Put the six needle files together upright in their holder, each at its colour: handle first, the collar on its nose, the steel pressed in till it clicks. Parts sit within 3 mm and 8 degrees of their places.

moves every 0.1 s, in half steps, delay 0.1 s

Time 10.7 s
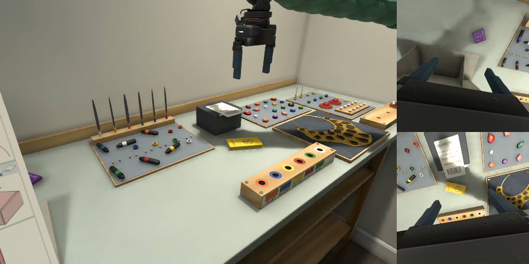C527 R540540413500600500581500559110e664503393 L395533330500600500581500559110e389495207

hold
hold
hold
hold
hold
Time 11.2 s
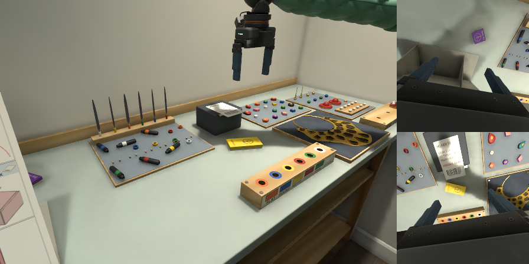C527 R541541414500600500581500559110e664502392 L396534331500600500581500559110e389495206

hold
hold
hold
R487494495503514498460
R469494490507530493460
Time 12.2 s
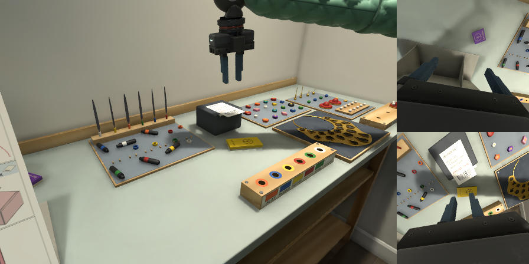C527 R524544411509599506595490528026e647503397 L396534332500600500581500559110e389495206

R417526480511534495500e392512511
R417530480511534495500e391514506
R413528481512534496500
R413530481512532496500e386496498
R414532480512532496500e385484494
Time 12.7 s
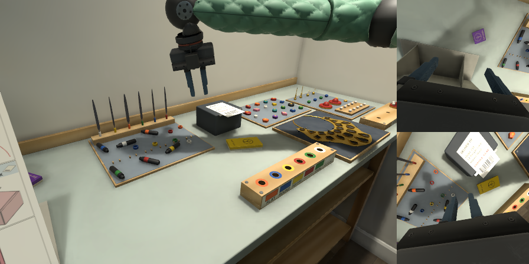C527 R501553406517598512598483495026e621505399 L396534331500600500581500559110e389495206

R413532481515534497500e386494488
R416532482516534498500e387514482
R416536482516532498500e388522477
R416534482514532500500e384522472
R418534482516532498500
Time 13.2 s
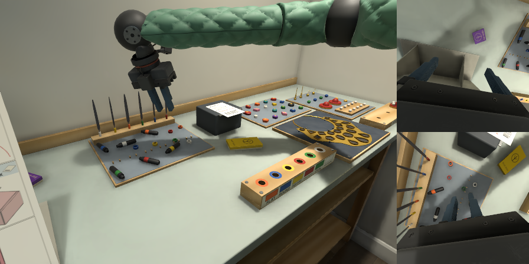C527 R477562401525595519591483463026e592504396 L395534331500600500581500559110e389495206

R418536482517532500500
R424532483517532500500
R428534485518532502500
R435534485518532502500e402524452
R445530488518530502500e409520452
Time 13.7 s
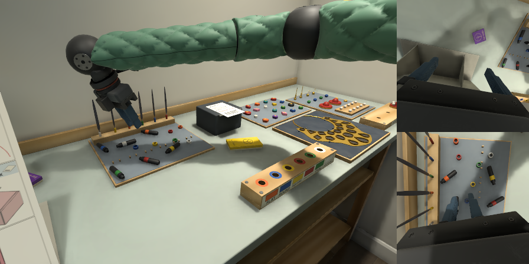C527 R455573397533591524575491434026e566509387 L395534331500600500581500559110e389495206

R459528490518528502500
R474522494516524501500
R492510499508512501500
hold
R503496500
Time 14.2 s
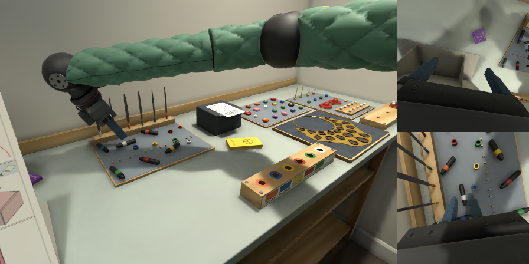C527 R446579395538588528560500420026e552512379 L395534331500600500581500559110e389495206

R502496499500500500500
hold
R502500499
R502514499
R502528499
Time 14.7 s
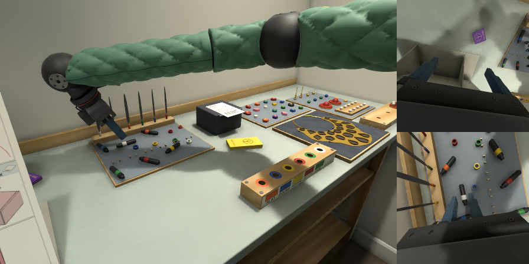C527 R446579395538588528560500420026e552512379 L395534331500600500581500559110e389495206

R502528499
R503522498
R503514498
R503506498
hold
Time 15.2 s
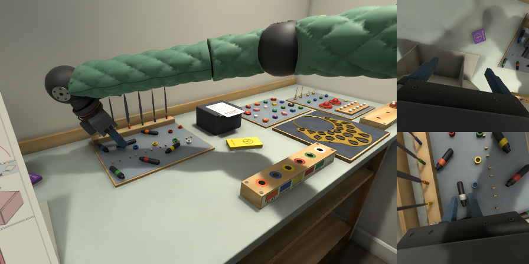C527 R446586395538588528560500420026e551516378 L395534331500600500581500559110e389495206

R503498500501498502483
hold
R503496500500500500500
hold
R503494498
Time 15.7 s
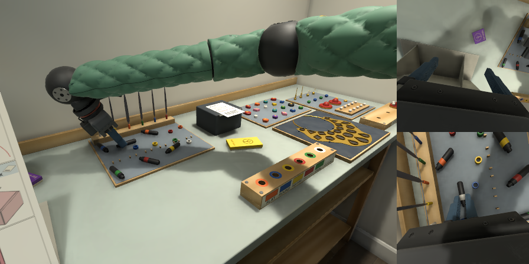C527 R446586395537588529561500421013e552517378 L396534331500600500581500559110e389495206

R510480497492498503500e497496500
R521464495483496507500
R547460491474496511490
R577466487468494513500
R596472486466494514500
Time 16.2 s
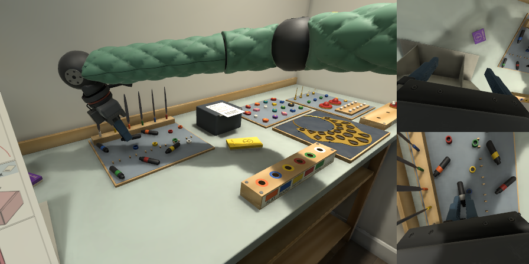C527 R453580394531594517563493423013e560515383 L396534331500600500581500558110e389495206

R603476486466494514500e609522540
R607480485469494515500
R606482483469494515500
R606484483470494514500
R606486486472492515500
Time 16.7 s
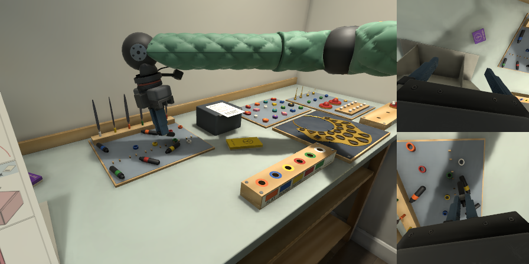C527 R480574390517598491570481431013e594520395 L396534331500600500581500559110e389495206

R608488487473492517500
R611488487474494516500e619522501
R608488487474494516500e617516495
R607488485474494516500
R608490487474494516500
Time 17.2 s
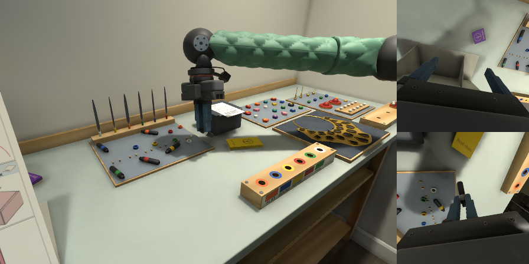C527 R508571387503595469578478441013e630525396 L396534331500600500581500559110e389495206

R611492487474494519500
R611492487474494519500
R608490487477496519500
R607490488477496519500
R608492487475494520500
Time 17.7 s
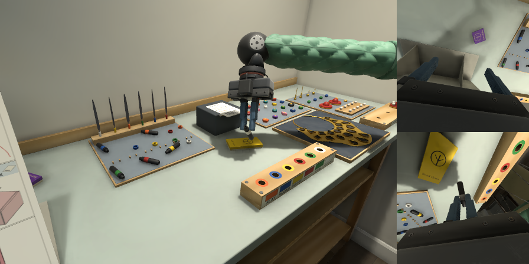C527 R537569383489585449584480449013e664528389 L396534331500600500581500559110e389495206

R606492486476494522500
R604492487476496522500e601480452
R607494488475496523500
R604494487476496525500
R597496488476498525500
